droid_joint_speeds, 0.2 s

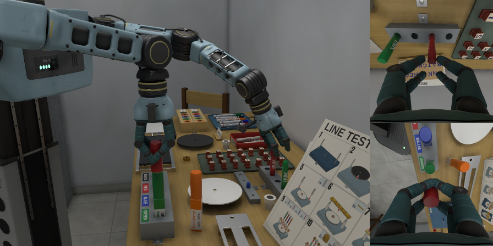R joints 101 25 -108 93 -81 76 -144, 481 -72 214, 0 0 -100, 88 48 0, 0, tips 19 -1 128, 19 7 131, -19 0 127, -19 -6 132. L joints 82 35 -104 61 68 -60 -18, 656 327 120, 35 25 -90, -58 82 0, 20, tips 19 17 131, 19 -19 131, -19 -18 131, -19 18 131. Torso joints 775. Base. Camera 865 -627 487, -47 84 -29, 88 48 -2

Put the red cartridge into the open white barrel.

[0.00, 0.00, 0.00, 0.00, 0.00, 0.00, 0.00, 1.00, 0.000, 0.000, 0.000, 0.000, 0.000, 0.000, 0.000, 0.000, 0.000, 0.000, 0.000, 0.000, 0.00, 0.00, 0.00, 0.00, 0.00, 0.00, 0.00, 0.88, 0.000, -0.010, 0.002, 0.000, 0.011, 0.000, 0.000, 0.014, 0.000, 0.000, -0.011, 0.000, 0.000, 0.000, 0.000, 0.00]
